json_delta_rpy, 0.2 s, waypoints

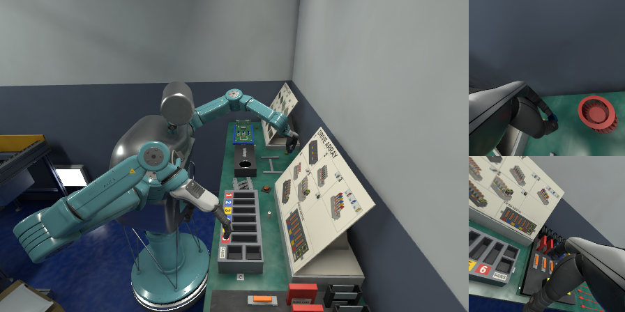R 339 -420 241, 0 0 -100, 94 -35 0, 96, tips 15 -12 123, 21 106 124, 4 106 125. L 684 275 65, 0 0 -100, -72 -69 0, 4, tips 15 -32 124, 16 -58 125, 6 -44 69. Base. Camera 440 -841 701, -5 86 -52, 100 4 -3

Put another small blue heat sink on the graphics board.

{"right": {"position": {"x": -0.1, "y": 0.3, "z": 0.1}, "thumb": {"thumb_x": 0.0, "thumb_y": 0.1, "thumb_z": 0.0}, "index": {"index_x": 0.0, "index_y": -0.1, "index_z": 0.0}}, "left": {"position": {"x": -42.5, "y": 14.4, "z": 7.1}, "rotation": {"roll": 0.0, "pitch": 0.0, "yaw": -4.9}, "grip": 0.00, "thumb": {"thumb_x": 0.2, "thumb_y": -3.5, "thumb_z": -0.2}, "index": {"index_x": -0.2, "index_y": 2.8, "index_z": -1.1}, "middle": {"middle_x": -0.1, "middle_y": 0.1, "middle_z": 0.6}}}
